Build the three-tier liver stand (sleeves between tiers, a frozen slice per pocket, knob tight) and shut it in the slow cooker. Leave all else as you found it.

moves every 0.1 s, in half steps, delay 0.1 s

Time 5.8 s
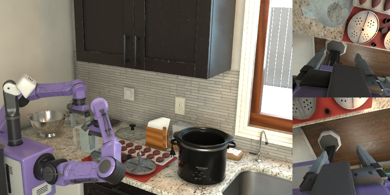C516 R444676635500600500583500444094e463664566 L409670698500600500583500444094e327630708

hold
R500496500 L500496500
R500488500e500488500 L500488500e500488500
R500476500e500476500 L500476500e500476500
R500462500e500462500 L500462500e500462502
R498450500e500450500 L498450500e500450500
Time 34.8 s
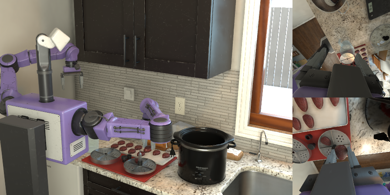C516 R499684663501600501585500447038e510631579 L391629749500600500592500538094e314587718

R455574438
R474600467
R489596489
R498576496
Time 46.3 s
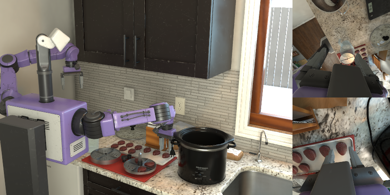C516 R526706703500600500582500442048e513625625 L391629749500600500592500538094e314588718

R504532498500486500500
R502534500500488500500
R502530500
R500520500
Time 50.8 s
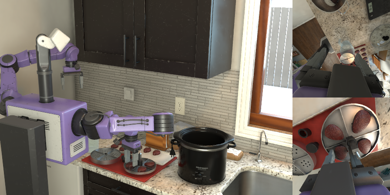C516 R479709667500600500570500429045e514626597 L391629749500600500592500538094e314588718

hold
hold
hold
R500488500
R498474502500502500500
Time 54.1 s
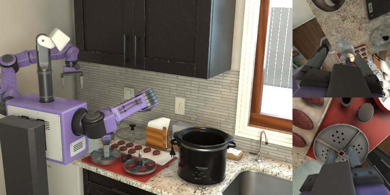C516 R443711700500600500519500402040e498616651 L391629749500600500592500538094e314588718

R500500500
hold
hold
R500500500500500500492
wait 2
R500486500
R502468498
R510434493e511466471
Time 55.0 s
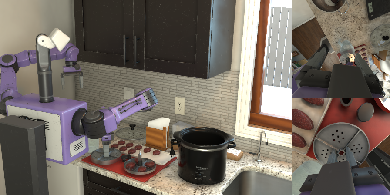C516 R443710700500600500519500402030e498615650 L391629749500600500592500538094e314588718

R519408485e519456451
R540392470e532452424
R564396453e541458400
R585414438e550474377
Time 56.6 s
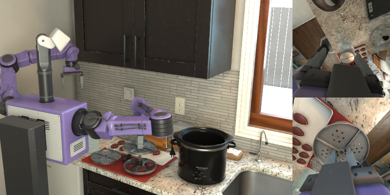C516 R490686667499600500518500402030e512625587 L391629749500600500592500538094e314588718

R500518498
R500514498
hold
hold
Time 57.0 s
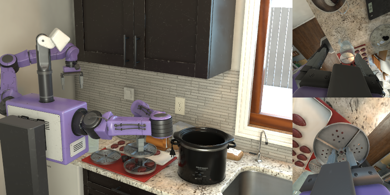C516 R490689667500600500518500402030e512626587 L391629749500600500592500538094e314588718

hold
hold
R500506500
R500514500
R500526500
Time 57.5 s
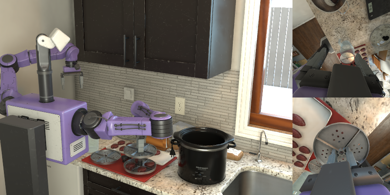C516 R490689667500600500518500402030e512626587 L391629749500600500592500538094e314588718

R500534500
R500548500
R498558500
R500556500
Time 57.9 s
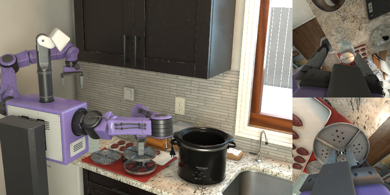C516 R490695667500600500518500402030e513626588 L391629749500600500592500538094e314588718

R500544500
hold
R500512500
hold
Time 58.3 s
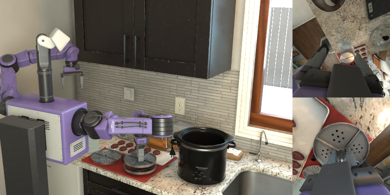C516 R490702667500600500518500402030e513626589 L391629749500600500592500538094e314588718

hold
hold
R500500500500500500510
hold
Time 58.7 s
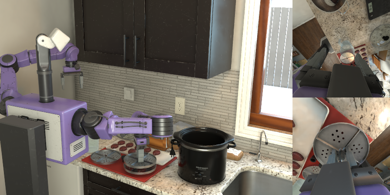C516 R490703667500600500518500402030e513626589 L391629749500600500592500538094e314588718

hold
hold
R498486500
R498470500
R500438500
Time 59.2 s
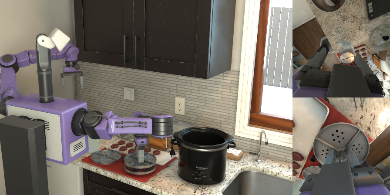C516 R490702667500600500518500402040e513626589 L391629749500600500592500538094e314588718

R500412502500500500495
R493398514500492500500
R484404531500482500500e502460532
R473444555498470500500e508448568
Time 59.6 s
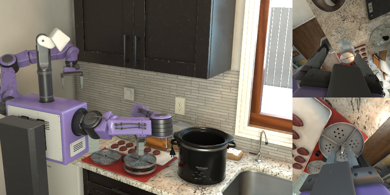C516 R490689668500600501520500402035e513623589 L391629749500600500592500538094e314588718

R464488574498462500500
R457524588498456502500
R453542593500452502500
R453548593502450502500
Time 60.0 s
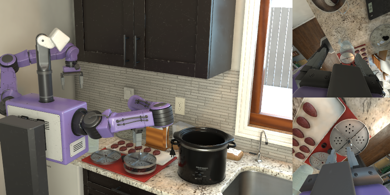C516 R484686680500600499539499408035e513615605 L391629749500600500592500538094e314587718

R453554591502452500500
R458568580502458500500e488512607
R465582566502464500500
R476580543502476502500
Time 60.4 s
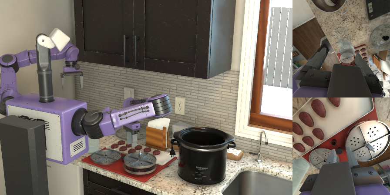C516 R478693692500600499559499419035e512613620 L391629749500600500592500538094e314587718

R487564523
R496540508
hold
R500508500
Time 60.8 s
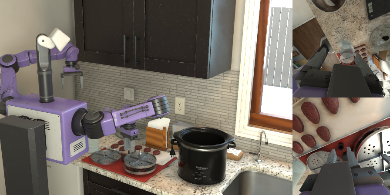C516 R475704697500600499567500426035e510618628 L391629749500600500592500538094e314588718

hold
hold
hold
R500506500
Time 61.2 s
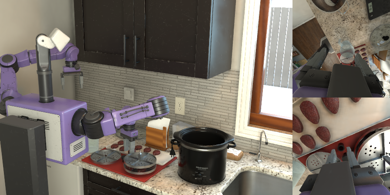C516 R475705698500600500567500426035e510618628 L391629749500600500592500538094e314588718

R500514500
R500528500
R500538500
R502538502
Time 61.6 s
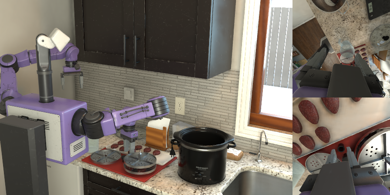C516 R475707698500600500567500426035e510619630 L391629749500600500592500538094e314588718

R502532502502500498500e502518504
R500520500
hold
hold
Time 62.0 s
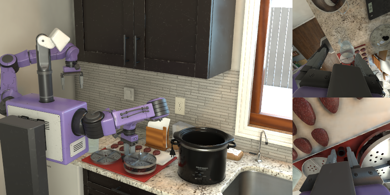C516 R475712698500600500567500426035e510622630 L391629749500600500592500538094e314588718

R500500500500500500486
hold
hold
hold
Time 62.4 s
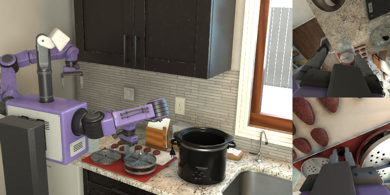C516 R475713698500600500567500426025e510622630 L391629749500600500592500538094e314588718

R500500500500500500495
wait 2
R500486500
R502468498
R505434488500496500500
R513408473500494500500e509468445
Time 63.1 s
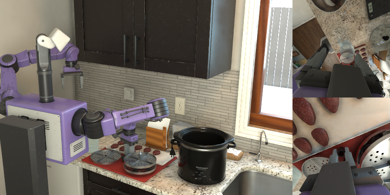C516 R475710698500600500567500426024e511620629 L391629749500600500592500538094e314588718

R523394451500490500500e514470417
R534394428498486500500e516482393
R545408406498480500500
R552424391498476500500
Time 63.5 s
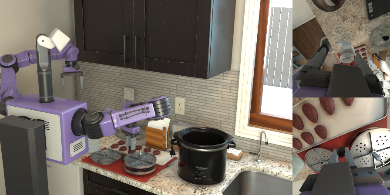C516 R479694690500600501571500430024e513616613 L391629749500600500592500538094e314588718

R554438385498474500500
R552450389498476500500
R540472414498482500500
R525496443496488500500
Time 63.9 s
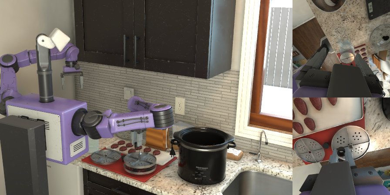C516 R488684673500600501580501440024e513623590 L391629749500600500592500538094e314588718

R514508469
R505508488498496500500
hold
hold
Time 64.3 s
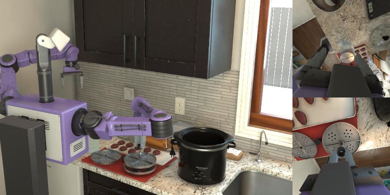C516 R490684668500600500582500443024e512626587 L391629749500600500592500538094e314588718

hold
R502506496
R502516496
R500526498
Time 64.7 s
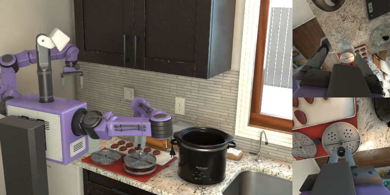C516 R490685667500600500582500443024e512626586 L391629749500600500592500538094e314588718

R500532498
R500534500
R500536500
R500540500
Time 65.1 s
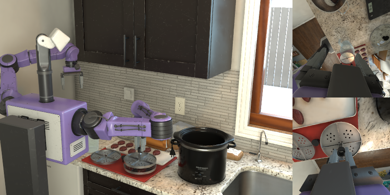C516 R490690667500600500582500443024e512627586 L391629749500600500592500538094e314588718

R500546500
R500544498
R500536500
R500522498
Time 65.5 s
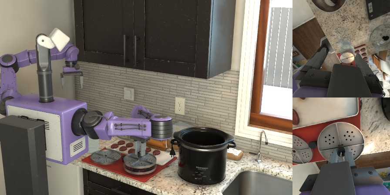C516 R490696667500600500582500443024e513628587 L391629749500600500592500538094e314588718

hold
hold
hold
hold
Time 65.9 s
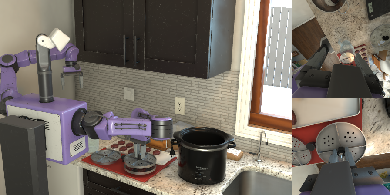C516 R490698667500600500582500443024e513628587 L391629749500600500592500538094e314588718

R500500500498500500510
hold
hold
R500500500
hold
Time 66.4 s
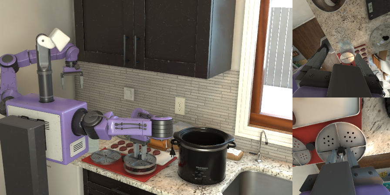C516 R490698667500600499582500443034e513627588 L391629749500600500592500538094e314588718

hold
R500486500
R500470500
R500438500
R500416506500500500514
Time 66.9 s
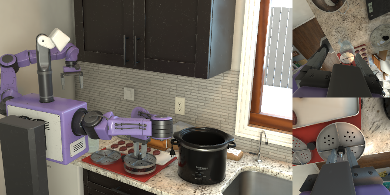C516 R490695667500600500582500443034e513627587 L391629749500600500592500538094e314588718

R500422536
R498448570500502500500e510450574
R495490602e512444610
R494522622500502500500e507452630
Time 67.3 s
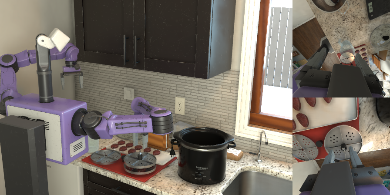C516 R490685675500600499582500443048e514621596 L391629749500600500592500538094e314588718

R495542630e499466638
R495550632
R495552632
R495552632504502500500
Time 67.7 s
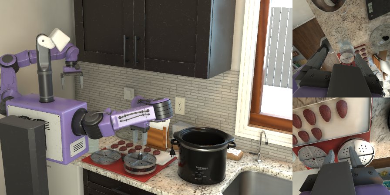C516 R490691693500600499582499442048e513616613 L391629749500600500592500538094e314588718

R495554632e467518630
R497554632e460530624
R497552626e454536619
R496548618e451540605
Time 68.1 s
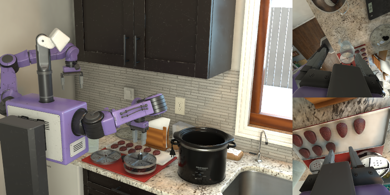C516 R489700716500600499581500442048e506619639 L391629749500600500592500538094e314588718

R497538594
R497528566
R500518538
hold
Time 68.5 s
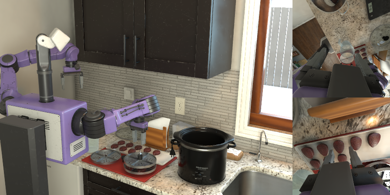C516 R488705729500600500581500442048e500623650 L391629749500600500592500538094e314587718

hold
hold
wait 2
R500504500500498498500
R500510500500494498500
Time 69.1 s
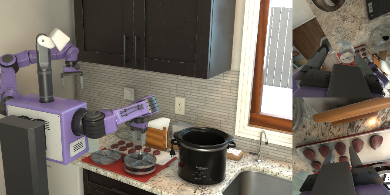C516 R488705730500600500581500442048e500624651 L391629749500600500592500538094e314587718

R498524500500490500500
R498534500500486500500
R498536500
R500532502
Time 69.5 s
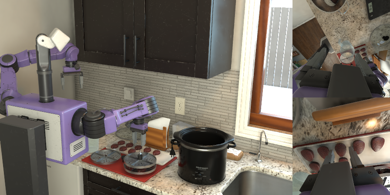C516 R488709730500600500584500446048e499626652 L391629749500600500592500538094e314587718

R500520502
hold
hold
R500502498500500500486
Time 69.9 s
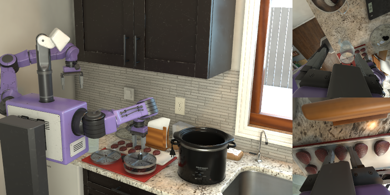C516 R488712730500600500585500448048e499627652 L391629749500600500592500538094e314587718

hold
hold
R500500500
hold
R500500500500500500496
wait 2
R500488500
R500470498e506490492
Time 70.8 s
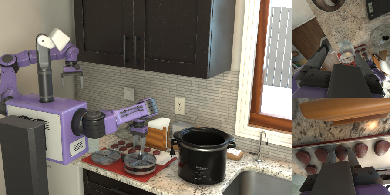C516 R488712730500600500585500448038e499627652 L391629749500600500592500538094e314587718

R502440492500502500500e511474481
R505420478500508500500e518460469
R513424449500520500500e531452444
R522446415500534500500e542456422
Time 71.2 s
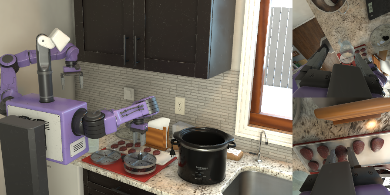C516 R488704728501600501584500446038e502622648 L391629749500600500592500538094e314587718

R528468390498542500500e547464403
R532478380498548500500e546472389
R532484376498548502500
R532486376498550502500
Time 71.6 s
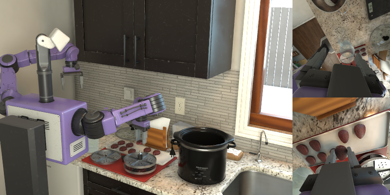C516 R493698712501600501570500428038e509617631 L391629749500600500592500538094e314588718

R530486376498550502500
R530486376498550500500
R530486376498548500500e515518371
R530486376498548500500e509534363
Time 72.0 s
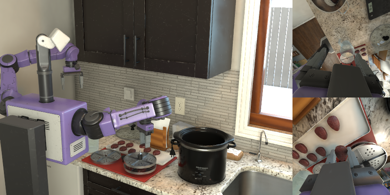C516 R498695693501600501548500412038e513616611 L391629749500600500592500538094e314588718

R530488380498548500500
R528490390498544500500
R520504419498534500500
R513516447498522500500
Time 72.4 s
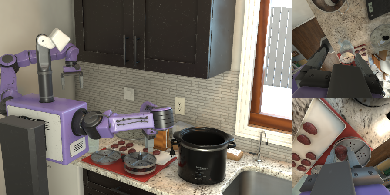C516 R503693675500600501525501403038e513624591 L391629749500600500592500538094e314588718

R507518474
hold
hold
hold
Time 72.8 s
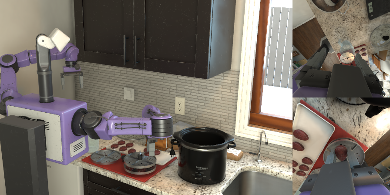C516 R504695670500600500518500402038e513626588 L391629749500600500592500538094e314588718

hold
R500512498
R500524500
R500534500
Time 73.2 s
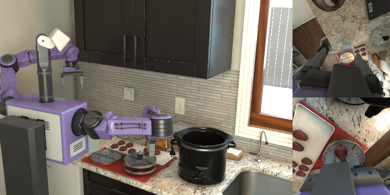C516 R504696670500600500518500402038e513626588 L391629749500600500592500538094e314588718

R500534500502500500510
R500526498502500500507
hold
hold
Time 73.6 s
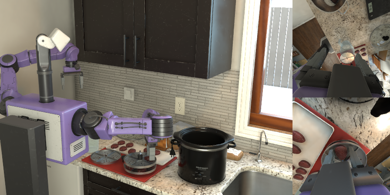C516 R504701670500600500518500402045e513627588 L391629749500600500592500538094e314588718

hold
hold
R500484502
R500468504500498500507
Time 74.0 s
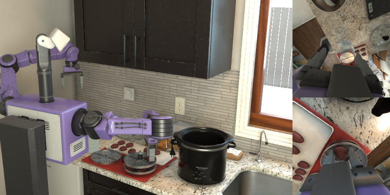C516 R504701670500600500518500402045e513627588 L391629749500600500592500538094e314588718

R499454522500490500500
R496454542500480500500
R496472570500468500500
R495498592500458500496
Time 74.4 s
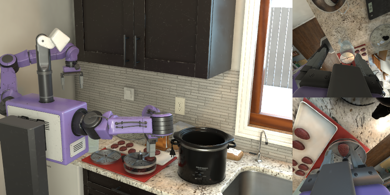C516 R504695673500600500524500403052e513625590 L391629749500600500592500538094e314588718

R493518606498452500500e504462622
R494526610500448500500e498478624
R492528613500448502500e492492625
R492530613502448502500e486502621
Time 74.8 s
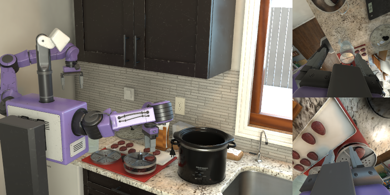C516 R503698692500600499551499414048e513617613 L391629749500600500592500538094e314588718

R492530613502448502500e480510619
R492530613502448500500e476520611
R492530611502448500500
R491528605502452500500
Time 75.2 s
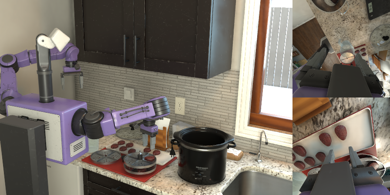C516 R502702709500600499573500432048e510619631 L391629749500600500592500538094e314588718

R494524584502460500500
R495516560502472500500
R498510534502484500500
hold
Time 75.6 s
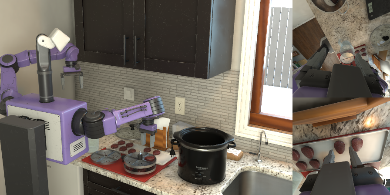C516 R501705721499600499584500446048e505623642 L391629749500600500592500538094e314588718

hold
hold
hold
R500512500
R500526498
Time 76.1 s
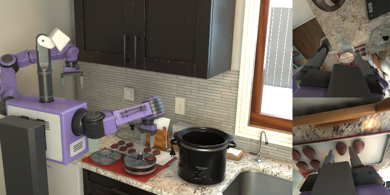C516 R501706721499600500585500447048e505623642 L391629749500600500592500538094e314588718

R500538498500500498500
R500540498
R500530498
hold
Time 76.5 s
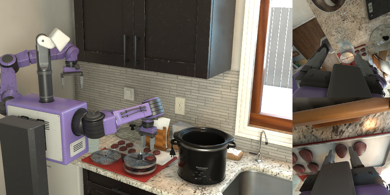C516 R501711721500600500585500447048e505625643 L391629749500600500592500538094e314588718

R500506500
R500502500500500500487
hold
hold
